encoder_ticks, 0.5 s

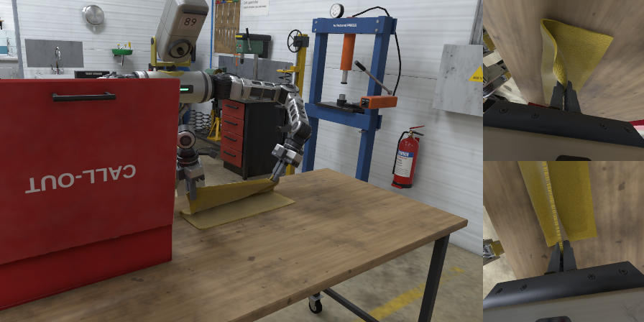R joints 90 34 -110 103 -86 63 -26, 402 -90 91, -8 17 -98, 100 5 -7, 3. L joints 79 72 -100 102 114 -60 -68, 387 267 95, -6 -50 -86, 100 4 -9, 5. Torso joints 446. Base. Camera 1470 -650 573, -78 55 -28, 56 83 5
3077,2436,791,3224,1073,2762,1753,3,2945,2863,906,3208,3339,1360,1277,5,446,0,0,2048

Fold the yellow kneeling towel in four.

3022,2383,792,3083,1105,2752,1658,0,2892,2775,921,3065,3370,1350,1226,0,448,0,0,2048
